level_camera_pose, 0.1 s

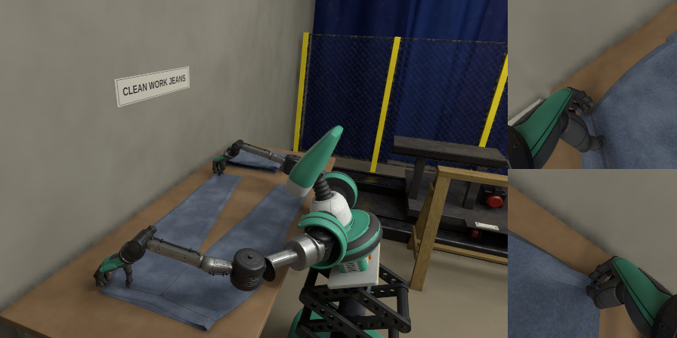R -171 806 1821, -3 100 1, -90 -4 43, 0, tips 18 45 121, 21 61 125, 4 59 125, -13 55 122, -27 56 110. L -423 803 906, -5 100 2, 98 5 -21, 62, tips 14 -9 124, 21 -85 125, 4 -86 125, -13 -86 122, -28 -87 110. Base. Camera 1620, 1 39 92, 100 -4 0
R457701705497600501410496543000t500500500i500500500m500500500r500500500l500500500 L394701476495600502598505479062t500500500i500500500m500500500r500500500l500500500 B500500500

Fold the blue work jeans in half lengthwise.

R457702705497600501410497543000t503531481i499477490m501489495 L394702476495600502598505479056t501493500i500503500m500502500r500506500l500504499
